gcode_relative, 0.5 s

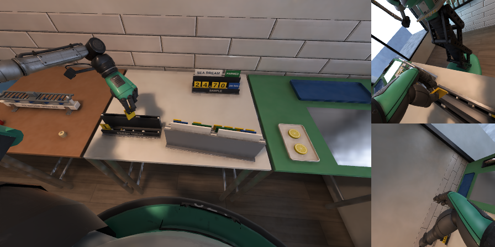R 336 -362 605, 66 75 6, 74 -63 -21, 96, tips 15 -12 123, 21 106 124, 4 106 125, -13 107 122, -28 104 102. L 404 342 168, 1 -2 -100, 45 89 -1, 1, tips 15 -38 125, 24 -54 125, 6 -54 126, -10 -42 56, -22 -41 51. Base. Head 15 53. Camera 72 19 612, 58 16 -80, 26 -97 0

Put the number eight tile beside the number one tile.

T2 G91 G1 X-20.4 Y61.7 Z-32.1 A-0.5 B0.8 C-34.7 S0.0
